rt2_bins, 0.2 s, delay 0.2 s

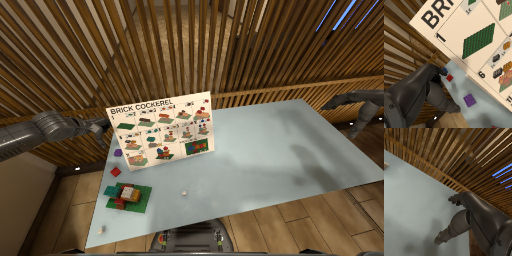R 395 -469 294, 0 0 -100, 100 0 0, 96, tips 15 -12 123, 21 106 124, 4 106 125, -13 107 122, -28 104 102. L 459 382 112, 0 0 -100, -100 6 0, 61, tips 15 5 124, 15 -99 126, 6 -44 74, -10 -40 66, -21 -39 59. Base. Head 0 46. Camera 117 0 597, 63 0 -78, 0 -100 0

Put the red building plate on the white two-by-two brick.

0 128 128 128 128 128 128 0 128 128 128 128 128 128 128 128 128 128 128 128 128 128 128 140 133 121 128 130 91 167 129 121 118 129 135 118 128 128 128 128 128 128 128 128 128 128 128 128 128 128
